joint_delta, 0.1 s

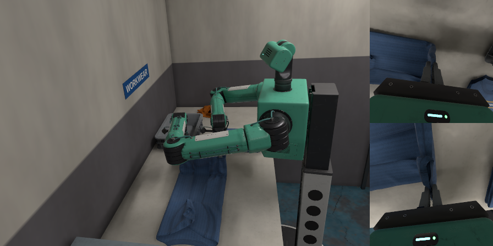R joints 76 23 -93 128 -105 93 98, 362 -32 144, 0 -3 -100, 12 -99 3, 6. L joints 81 17 -91 92 81 -85 -97, 572 -13 151, 1 -3 -100, 12 -99 3, 5. Torso joints 684. Base. Camera 36 1332 1016, 32 -85 -43, -95 -31 -9

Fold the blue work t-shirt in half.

R517457518486530524526501 L510538515537512494496502 B500500500
